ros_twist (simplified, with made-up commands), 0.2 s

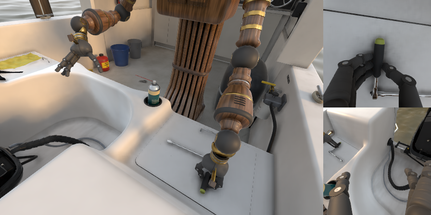R 511 -307 701, 52 54 -67, 64 -76 -12, 126, tips 0 -76 145, 23 103 129, 0 74 147, -23 103 129. L 524 359 440, 2 0 -100, 5 -100 0, 19, tips 0 20 145, 23 -19 147, 0 -17 147, -23 -16 147. Camera 889 308 1041, -68 -35 -64, -51 86 7

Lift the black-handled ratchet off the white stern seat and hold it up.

right_twist: {linear: {x: 0.000, y: 0.000, z: 0.000}, angular: {x: 0.00, y: 0.00, z: 0.00}}
right_gripper: {position: 0.126}
right_thumb: {thumb_x: 0.000, thumb_y: 0.000, thumb_z: 0.000}
right_index: {index_x: 0.000, index_y: 0.000, index_z: 0.000}
right_middle: {middle_x: 0.000, middle_y: 0.000, middle_z: 0.000}
right_ring: {ring_x: 0.000, ring_y: 0.000, ring_z: 0.000}
left_twist: {linear: {x: 0.000, y: 0.000, z: 0.000}, angular: {x: 0.00, y: 0.00, z: 0.00}}
left_gripper: {position: 0.004}
left_thumb: {thumb_x: 0.000, thumb_y: -0.075, thumb_z: -0.029}
left_index: {index_x: 0.000, index_y: 0.041, index_z: -0.015}
left_middle: {middle_x: 0.000, middle_y: 0.040, middle_z: -0.013}
left_ring: {ring_x: 0.000, ring_y: 0.015, ring_z: -0.017}
